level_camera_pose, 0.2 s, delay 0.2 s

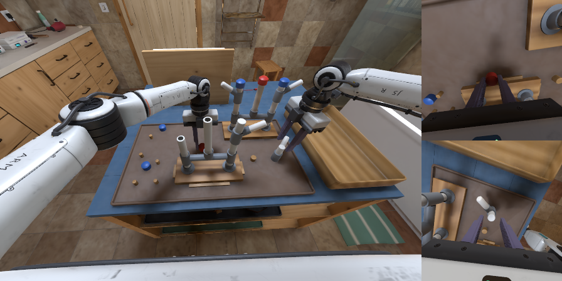R 289 424 345, -5 100 -2, 23 -1 -97, 49. L -37 493 383, 1 98 -20, 100 0 5, 34. Base. Head -2 50. Camera 545, 0 77 64, 100 0 0
R572606336495600498523499403049 L491623346501598480600500505034 B500500500 E500500

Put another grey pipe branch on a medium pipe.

L491600344502598479600500510024
